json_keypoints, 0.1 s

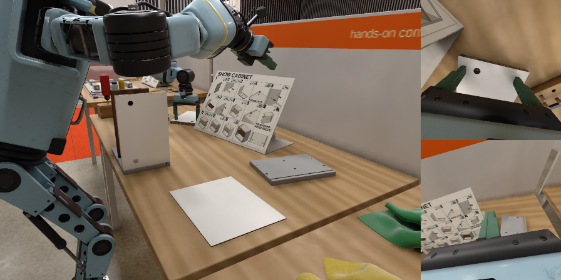R 594 -390 1084, 86 7 -51, 8 -100 0, 0. L 566 186 788, 0 0 -100, -70 72 0, 105. Base. Camera 40 -1034 1139, 45 83 -33, 88 -48 1
{"right": {"points": [491.1, -398.1, 1144.3, 593.5, -380.0, 1083.6, 595.1, -400.0, 1083.6]}, "left": {"points": [565.7, 186.4, 907.9, 522.1, 231.1, 787.9, 609.0, 141.3, 787.9]}, "base": [0.0, 0.0, 0.000]}

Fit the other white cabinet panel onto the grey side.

{"right": {"points": [492.5, -397.5, 1144.0, 594.9, -379.5, 1083.1, 596.4, -399.4, 1083.2]}, "left": {"points": [562.3, 187.8, 893.9, 517.9, 235.0, 774.9, 602.3, 141.6, 772.9]}, "base": [-0.1, 0.1, 0.000]}
